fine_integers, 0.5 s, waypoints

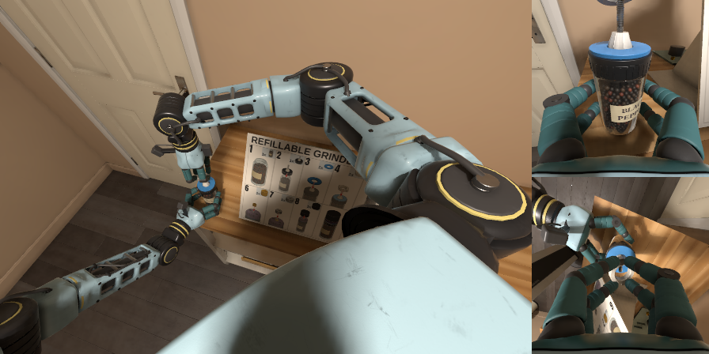R 498 -76 1047, 0 0 -100, 86 -51 0, 5, tips 20 -8 128, 19 13 130, -19 14 130, -19 -11 129. L 496 -75 929, 48 -86 -17, -88 -48 0, 49, tips 18 32 131, 19 -33 131, -19 -34 131, -19 33 131. Base. Head -35 57. Camera 111 -40 1555, 45 -31 -84, -57 -82 0
49793,-7602,104706,-27279,-15536,51,466,1974,-818,12813,1857,1268,13002,-1857,1438,13036,-1857,-1068,12865,49570,-7498,92902,17264,-10208,14518,4911,1843,3192,13072,1857,-3339,13070,-1857,-3410,13069,-1857,3251,13065,0,0,0,-6051,9921

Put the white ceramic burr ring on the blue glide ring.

49750,-7584,102130,-27348,-15575,-12,0,1888,-17,12457,1857,-554,12080,-1857,-366,12180,-1857,606,12061,49414,-7565,92697,17248,-10251,14512,3447,1905,-32,12044,1757,1747,10277,-1757,1754,10389,-1957,-1665,10368,-1,-42,13,-6029,9908
